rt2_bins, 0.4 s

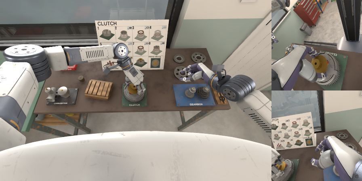R 455 -239 202, 22 67 -71, 95 -31 0, 14, tips 15 26 124, 15 68 126, 6 43 74, -10 40 66, -21 39 59. L 457 -2 88, 0 0 -100, 67 74 0, 65, tips 22 -6 125, 23 -86 125, 7 -87 125, -10 -43 56, -22 -42 50. Base. Head -1 62. Camera 115 -2 692, 47 -1 -88, -2 -100 0

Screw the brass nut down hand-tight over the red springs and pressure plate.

0 128 128 128 128 128 128 219 128 128 128 128 128 128 128 128 128 128 128 128 128 128 128 128 128 128 128 129 127 92 136 151 131 128 117 129 127 117 130 128 128 128 128 128 128 128 128 128 128 128
